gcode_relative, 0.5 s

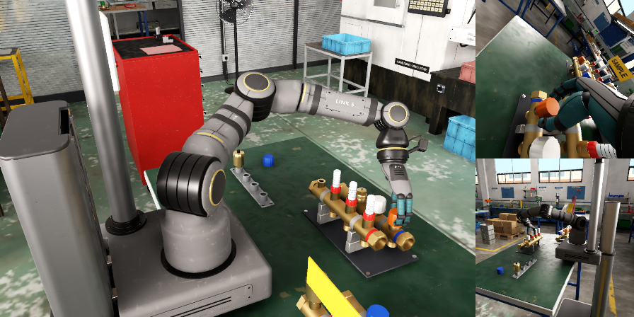R 500 -59 100, 1 1 -100, -46 -89 -1, 43, tips 13 10 104, 21 66 105, 6 65 105. Base. Camera -75 -594 620, 32 83 -46, 93 -37 -4

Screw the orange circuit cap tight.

G91 G1 X0.2 Y-1.2 Z-1.2 A0.3 B0.0 C59.7 S44.4
M100 (thumb) -0.3 2.3 0.5
M100 (middle) 0.0 -0.1 1.0
